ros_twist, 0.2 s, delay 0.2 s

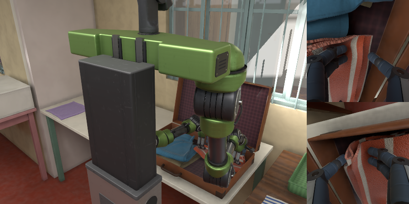R 659 -106 825, 25 0 -97, -96 10 -25, 40, tips 0 -29 146, 12 28 147, -12 28 147. L 660 121 830, 25 0 -97, 97 7 25, 41, tips 0 29 146, 12 -30 146, -12 -28 147. Base. Camera -568 -541 1699, 69 61 -39, 65 -76 -2

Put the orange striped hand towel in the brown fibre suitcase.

right_twist: {linear: {x: 0.032, y: 0.000, z: 0.008}, angular: {x: 0.01, y: -0.12, z: 0.00}}
right_gripper: {position: 0.042}
right_thumb: {thumb_x: 0.000, thumb_y: 0.000, thumb_z: 0.000}
right_index: {index_x: 0.000, index_y: 0.000, index_z: 0.000}
right_middle: {middle_x: 0.000, middle_y: 0.000, middle_z: 0.000}
left_twist: {linear: {x: 0.035, y: 0.000, z: 0.008}, angular: {x: -0.01, y: -0.12, z: 0.00}}
left_gripper: {position: 0.047}
left_thumb: {thumb_x: 0.000, thumb_y: 0.000, thumb_z: 0.000}
left_index: {index_x: 0.000, index_y: 0.000, index_z: 0.000}
left_middle: {middle_x: 0.000, middle_y: 0.000, middle_z: 0.000}
cmd_vel: {linear: {x: 0.000, y: 0.000}, angular: {z: 0.00}}
